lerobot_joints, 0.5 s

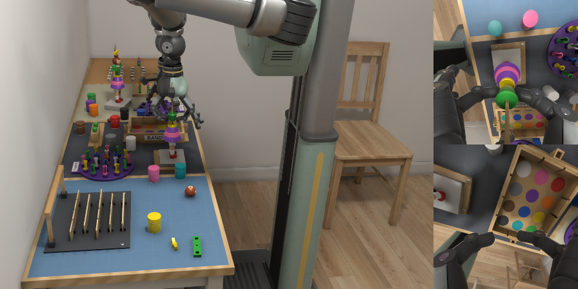R joints 102 37 -125 136 -63 -12 -110, 335 -173 112, 0 0 -100, 41 -91 0, 31, tips 0 -25 129, 23 103 129, 0 23 131, -23 102 129. L joints 103 1 -113 121 -67 2 17, 327 -9 142, -1 6 -100, 98 -17 -2, 20, tips 0 21 129, 23 -78 145, 0 -17 130, -23 -85 142. Torso joints 792. Base. Camera 421 1310 723, -16 -88 -44, -99 15 5
{"right_j1.pos": 102.2, "right_j2.pos": 36.6, "right_j3.pos": -124.8, "right_j4.pos": 136.4, "right_j5.pos": -63.5, "right_j6.pos": -12.3, "right_j7.pos": -110.0, "right_grip.pos": 24, "right_thumb_x.pos": 0.0, "right_thumb_y.pos": -25.2, "right_thumb_z.pos": 128.7, "right_index_x.pos": 23.0, "right_index_y.pos": 102.5, "right_index_z.pos": 129.2, "right_middle_x.pos": 0.0, "right_middle_y.pos": 23.3, "right_middle_z.pos": 130.7, "right_ring_x.pos": -23.0, "right_ring_y.pos": 102.4, "right_ring_z.pos": 129.2, "left_j1.pos": 103.4, "left_j2.pos": 0.9, "left_j3.pos": -112.6, "left_j4.pos": 121.0, "left_j5.pos": -67.2, "left_j6.pos": 2.5, "left_j7.pos": 17.4, "left_grip.pos": 16, "left_thumb_x.pos": 0.0, "left_thumb_y.pos": 21.4, "left_thumb_z.pos": 128.6, "left_index_x.pos": 23.0, "left_index_y.pos": -78.5, "left_index_z.pos": 144.7, "left_middle_x.pos": 0.0, "left_middle_y.pos": -16.7, "left_middle_z.pos": 130.4, "left_ring_x.pos": -23.0, "left_ring_y.pos": -85.2, "left_ring_z.pos": 142.5, "t1.pos": 792.2, "forward.pos": 0.0, "left.pos": 0.0, "turn_left.pos": 0.0}

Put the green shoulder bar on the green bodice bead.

{"right_j1.pos": 102.2, "right_j2.pos": 36.6, "right_j3.pos": -124.7, "right_j4.pos": 136.5, "right_j5.pos": -63.5, "right_j6.pos": -12.3, "right_j7.pos": -109.9, "right_grip.pos": 24, "right_thumb_x.pos": 0.0, "right_thumb_y.pos": -25.6, "right_thumb_z.pos": 128.8, "right_index_x.pos": 23.0, "right_index_y.pos": 102.0, "right_index_z.pos": 129.7, "right_middle_x.pos": 0.0, "right_middle_y.pos": 22.7, "right_middle_z.pos": 130.6, "right_ring_x.pos": -23.0, "right_ring_y.pos": 102.4, "right_ring_z.pos": 129.3, "left_j1.pos": 108.2, "left_j2.pos": 4.7, "left_j3.pos": -106.6, "left_j4.pos": 125.1, "left_j5.pos": -68.9, "left_j6.pos": 7.8, "left_j7.pos": 19.2, "left_grip.pos": 29, "left_thumb_x.pos": 0.0, "left_thumb_y.pos": 28.1, "left_thumb_z.pos": 128.7, "left_index_x.pos": 23.0, "left_index_y.pos": -101.8, "left_index_z.pos": 130.1, "left_middle_x.pos": 0.0, "left_middle_y.pos": -26.8, "left_middle_z.pos": 130.4, "left_ring_x.pos": -23.0, "left_ring_y.pos": -97.8, "left_ring_z.pos": 133.4, "t1.pos": 792.2, "forward.pos": 0.1, "left.pos": 0.1, "turn_left.pos": 0.0}
